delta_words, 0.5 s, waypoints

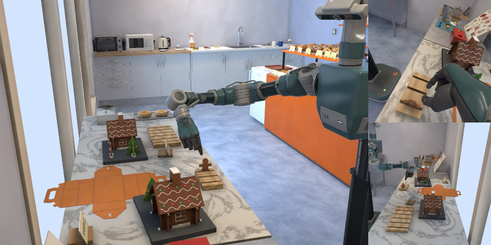R 52 506 1287, 32 94 6, 12 2 -99, 8, tips 15 30 125, 15 63 126, 7 43 74, -10 40 66, -22 39 60. Base. Camera 630, -1 29 96, 100 2 0

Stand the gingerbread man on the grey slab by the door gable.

R right 23 down 20 away 26 tipaway 2 cw 1 tipright 6 close 1t500500499i500500499m500500499l500500500 B500500500
